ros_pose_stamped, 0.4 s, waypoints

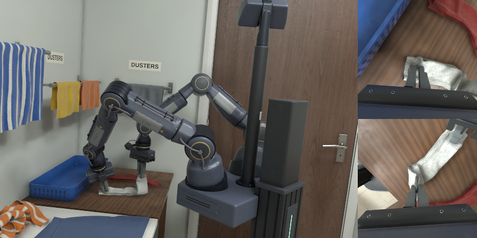R 414 165 87, 0 0 -100, 99 14 0, 5. L 508 289 21, 17 -41 -90, -41 -86 31, 6. Base. Camera -678 1130 552, 67 -73 -13, -73 -68 8
right_pose: {position: {x: 0.4143, y: 0.1649, z: 0.0874}, orientation: {x: 0.655, y: 0.755, z: 0.000, w: 0.002}}
right_gripper: {position: 0.0046}
left_pose: {position: {x: 0.5075, y: 0.2893, z: 0.0208}, orientation: {x: 0.955, y: -0.191, z: 0.126, w: 0.188}}
left_gripper: {position: 0.0059}
base: {forward: 0.0000, left: 0.0000, turn_left: 0.000}

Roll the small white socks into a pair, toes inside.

right_pose: {position: {x: 0.3918, y: 0.1467, z: 0.0794}, orientation: {x: 0.653, y: 0.758, z: -0.001, w: 0.002}}
right_gripper: {position: 0.0000}
left_pose: {position: {x: 0.5143, y: 0.2865, z: 0.0178}, orientation: {x: 0.961, y: -0.160, z: 0.134, w: 0.184}}
left_gripper: {position: 0.0082}
base: {forward: 0.0001, left: 0.0000, turn_left: 0.000}
